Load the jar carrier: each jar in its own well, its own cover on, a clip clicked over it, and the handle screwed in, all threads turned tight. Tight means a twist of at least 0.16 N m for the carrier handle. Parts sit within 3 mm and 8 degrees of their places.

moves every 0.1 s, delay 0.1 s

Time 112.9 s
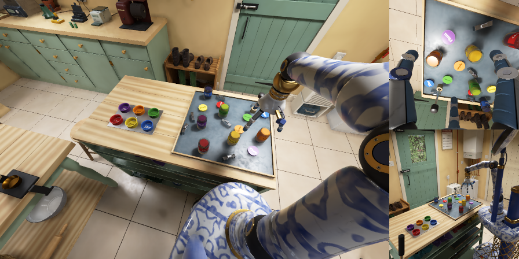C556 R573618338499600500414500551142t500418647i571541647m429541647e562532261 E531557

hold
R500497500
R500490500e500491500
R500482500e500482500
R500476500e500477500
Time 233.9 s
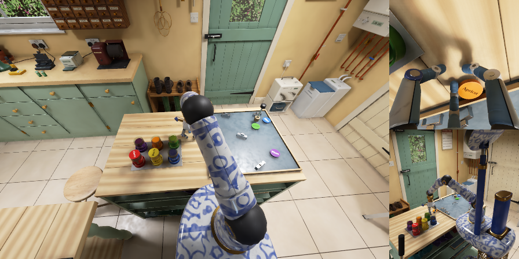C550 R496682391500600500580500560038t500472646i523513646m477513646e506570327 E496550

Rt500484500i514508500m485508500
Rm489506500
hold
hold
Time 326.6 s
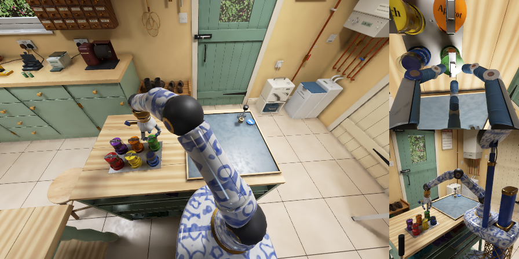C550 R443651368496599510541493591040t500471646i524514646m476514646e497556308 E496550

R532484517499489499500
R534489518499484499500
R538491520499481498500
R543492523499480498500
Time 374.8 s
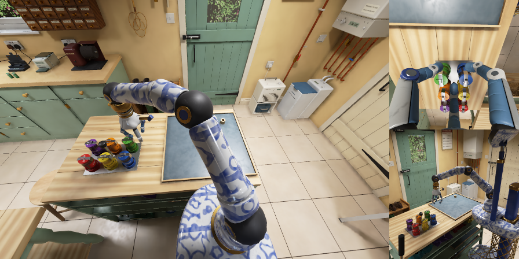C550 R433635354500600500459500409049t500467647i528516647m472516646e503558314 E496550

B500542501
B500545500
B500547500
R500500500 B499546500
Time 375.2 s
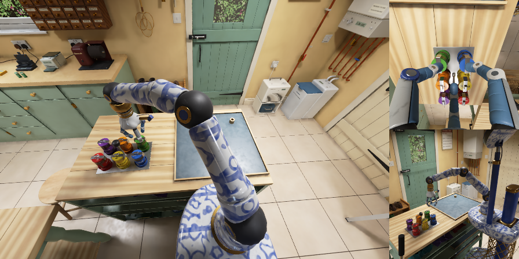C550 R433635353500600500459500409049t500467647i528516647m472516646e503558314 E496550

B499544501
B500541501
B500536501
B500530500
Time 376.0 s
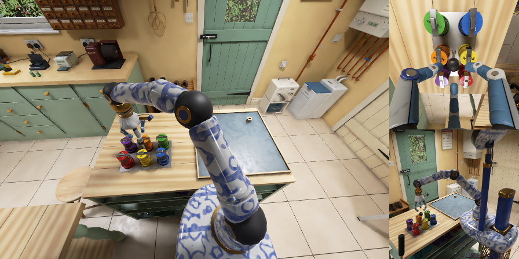C550 R433635354500600500459500409049t500467647i528516647m472516646e503558314 E496550

hold
hold
hold
R500506500
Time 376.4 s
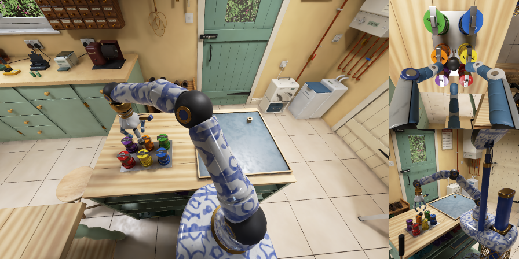C550 R433635354500600500459500409049t500467647i528516647m472516646e503558314 E496550

R500512501
R500520501
R500523501t500503500i498499500m502499500
R500522501t500509500i493496500m507496500
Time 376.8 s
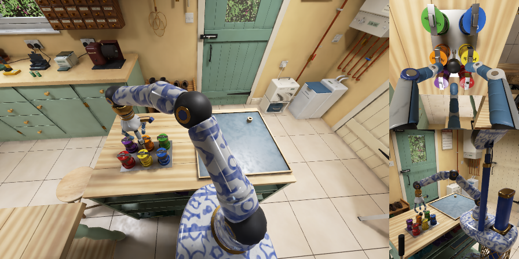C550 R433640354500600500459500409049t500467647i528516647m472516646e502559316 E496550

R500517500t500512500i490494500m510495500
R500509500t500511500i490494500m510495500
Rt500505500i495497500m504498500
Rt500502499i498499499m501499500
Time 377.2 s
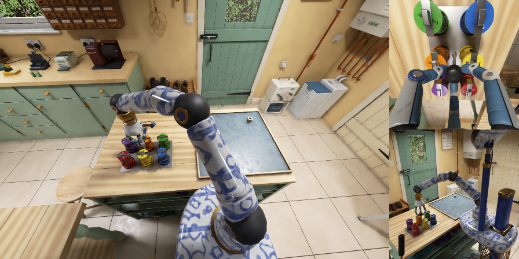C550 R433647354500600500459500409031t500477647i521512647m480512647e501561317 E496550

R500501499t500510496i488493494m511493495
Rt500518491i479487487m520488488
Rt500523488i473484483m526485483
R500501500i474485484m525485484
hold
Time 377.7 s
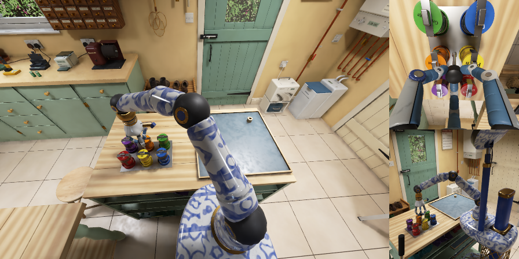C550 R433647354500600500459500409027t500479646i519511646m481511646e501561317 E496550

hold
R500501499500521500500
R500501499500543501500
R500501499500552501500
R500501500500553501500
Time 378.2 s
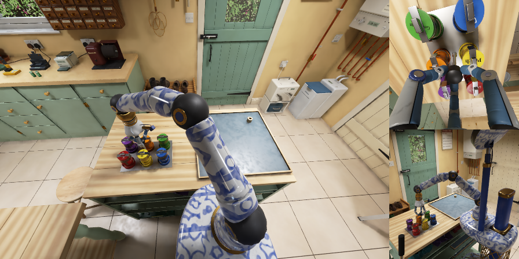C550 R433648354500600500434500425027t500479646i519511646m481511646e500560315 E496550

R500501500500553501500
R500501500500553501500
R500501500500553501500
R500501500500554500500
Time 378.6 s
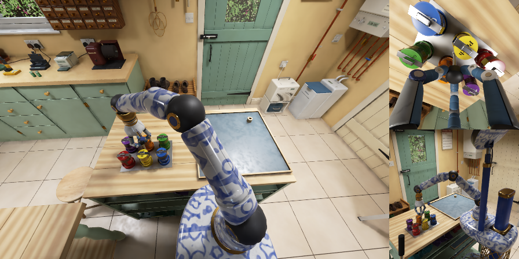C550 R433648354500600500400500493027t500479646i518511646m481512646e497559312 E496550

R500501500500553500500i475484484
R500501500500553501500
R500501500501553501500
R500501500501553501500
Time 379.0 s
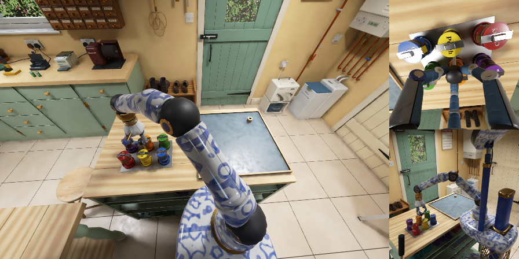C550 R433648354500600500424500565027t500479646i519511646m481512646e494558308 E496550

R500501500500554501500
R500500500500554501500
R500500500500553500500
R500501500501553500500
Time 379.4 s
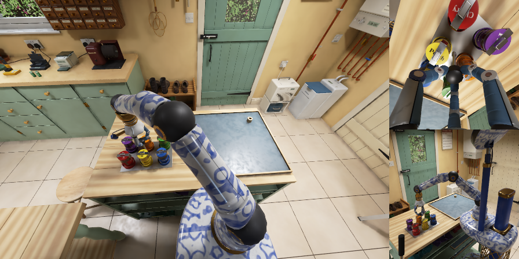C550 R433648354500600500491500600027t500479646i519511646m481512646e491558304 E496550

R500501500501553500500
R501500500501553501500
R501500500500553501500
R501501500500552500500
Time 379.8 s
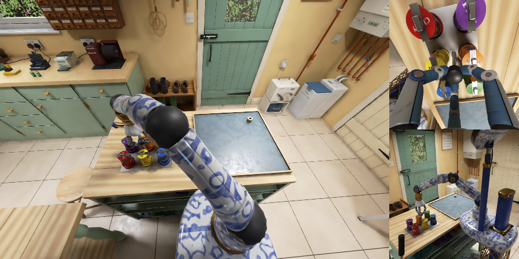C550 R433648354500600500564500577027t500479646i519511646m481512646e488558300 E496550

R501501500501552500500
R501500500501553500500
R501500500500553500500t500521490i475484484m524483485
R501501500500549500500
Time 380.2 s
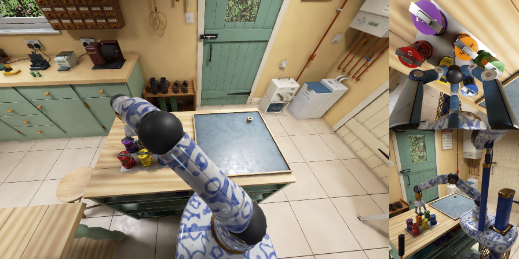C550 R433648354500600500599500510027t500479646i519511646m482512646e485559297 E496550

R501500500501531500500
R501500499500512500500
R501500500500502500500
hold
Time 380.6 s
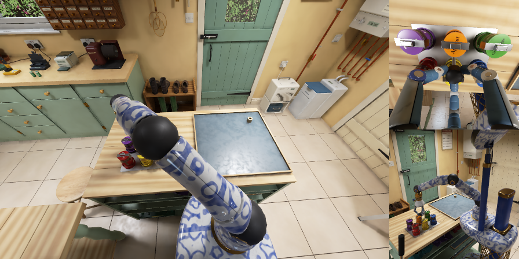C550 R433648354500600500593500463027t500478646i519511646m482511646e483560295 E496550

Rt500517492i480488489m518488489
Rt500506498i493496497m507496497
Rt500499500i501500500m499500500
Rt500499500m499501500
R500501500t500499500i501501500m499501500
Rt500499500i502501500m499501500
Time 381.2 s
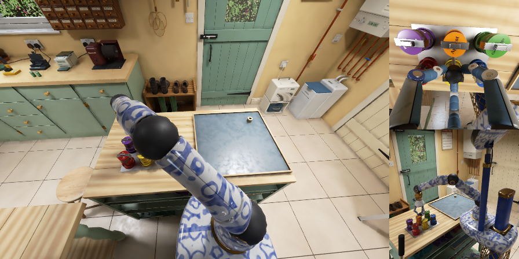C550 R433648354500600500593500464032t500476647i521511647m480512646e483560295 E496550

Rt500495500i505503500m495503500
Rt500492499i506504500m494503500
Rt500494499i504503500
Rt500498500
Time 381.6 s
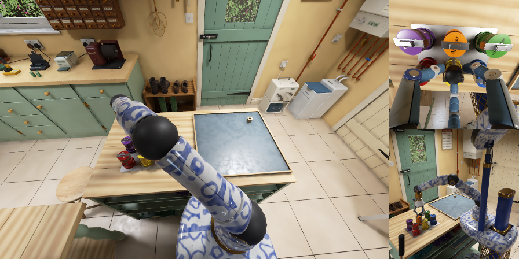C550 R433648354500600500593500464043t500470647i526514647m475515646e482560295 E496550

hold
hold
R500500500500478500500
R500500500500455499500
R501499500500446499500
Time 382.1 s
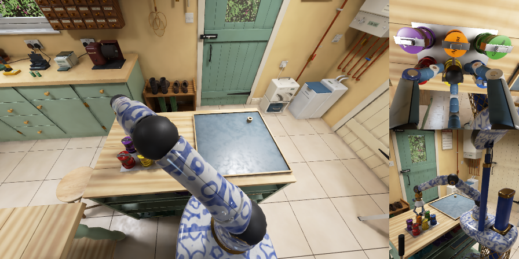C550 R433648354500600500597500475046t500469647i526515647m473516646e483560295 E496550

R501499500500446499500
R500500500499445500500
R500500500499445500500
R500500500500446499500
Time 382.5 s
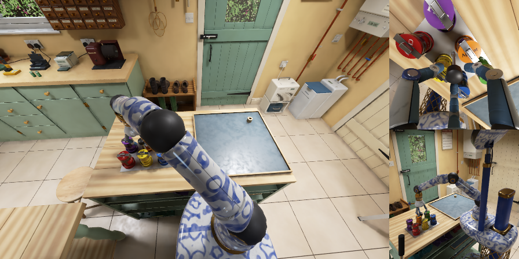C550 R433648354500600500585499552046t500469647i526515647m473516646e487558299 E496550

R500499499500446499500
R500499500499445500500
R500500501499445500500
R500500500500446499500
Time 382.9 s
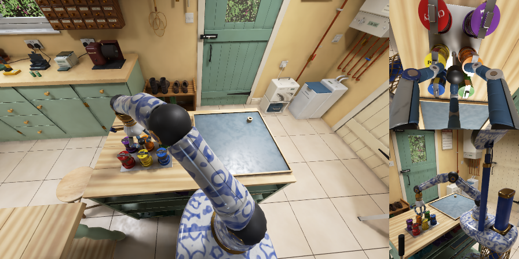C550 R433648354500600500521500598046t500469647i526515647m473516646e490558303 E496550

R500500500500446499500
R500500500500445499500
R500500500499445500500
R500500499499445500500
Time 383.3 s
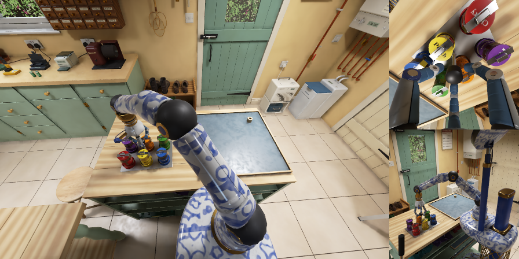C550 R433648354500600501445500583046t500469647i526515647m473516646e493558307 E496550

R500500500500446499500
R500500500500446499500
R500500500500446499500
R501500500500445499500
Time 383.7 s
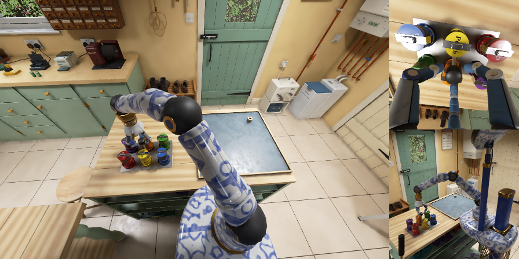C550 R433648354500600500402500518046t500469647i526515647m473516646e497559311 E496550

R501500500500445499500
R500499500499446499500
R500500500499446500500
R500500500500446500500
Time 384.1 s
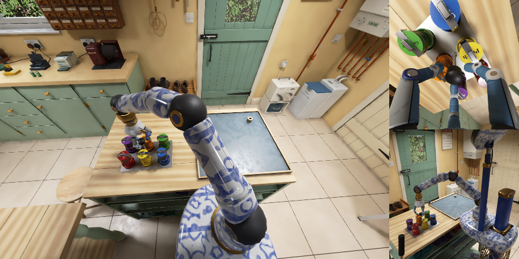C550 R433648354501600500419501441046t500469647i526515647m473516646e499560315 E496550

R500500500500445499500t500503500i498499500m502499500
R500500500500445499500t500509500i493496500m506496500
R500500500500449500500t500512500i490494500m509494500
R501499500500467500500t500505500i491495500m509495500
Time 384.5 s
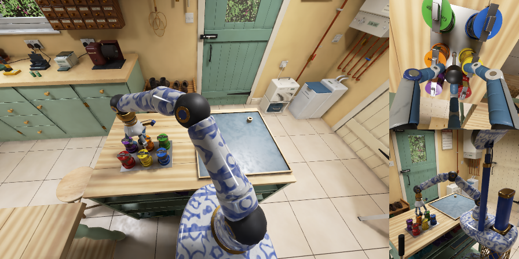C550 R433648354501600500486500401040t500473647i524514647m475514646e502562319 E496550

Rt500500499i498499500m504498501
Rt500507497i494496497m505498497
Rt500516494i484490491m515492492
Rt500523489i475485484m524487485
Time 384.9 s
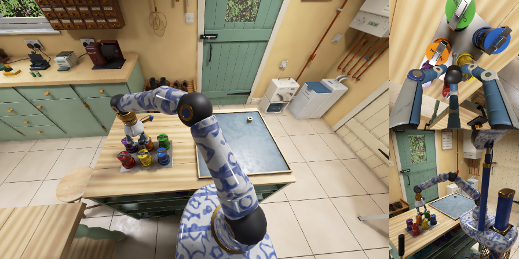C550 R433648354500600500515500401030t500477647i520512647m480511647e504563320 E496550

Rt500523489i474484483m526486484
hold
R500499499500503500500
R500499499500521500500
R500500499500541500500m525485484
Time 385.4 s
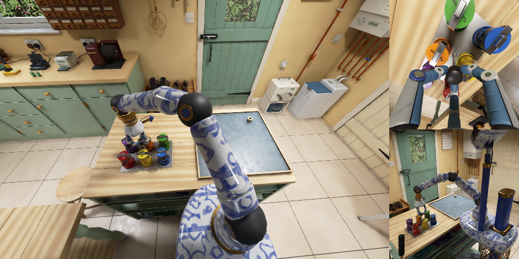C550 R433648354500600500510500400027t500479646i519511646m481511646e503563320 E496550

R500499499500551501500
R500499499500554501500
R500499499500553501500
R500499499500553501500
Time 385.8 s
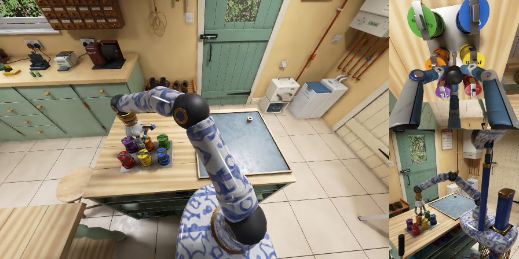C550 R433648354500600500440500420027t500479646i519511646m481511646e501561317 E496550

R500499499500554501500
R500499499500554500500
R500499500500553500500
R500499500500553501500
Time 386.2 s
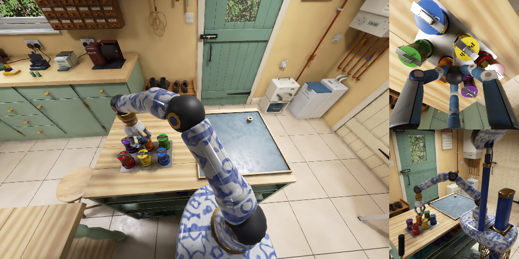C550 R433648354501600500401501486027t500479646i519511646m481511646e498559313 E496550

R500499500501553501500
R500499500501553501500
R500499500501553501500
R500499500500553501500
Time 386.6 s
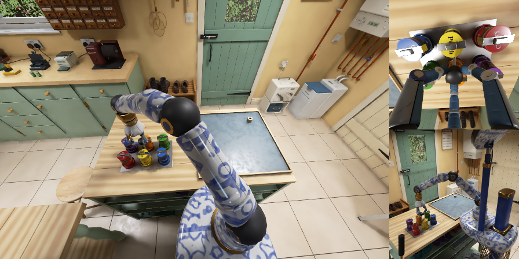C550 R433648354500600500420500560027t500479646i519511646m481511646e495558309 E496550

R500499500500553501500
R500499500501553501500i474485483m524484484
R500499500501553500500
R500499500501553500500
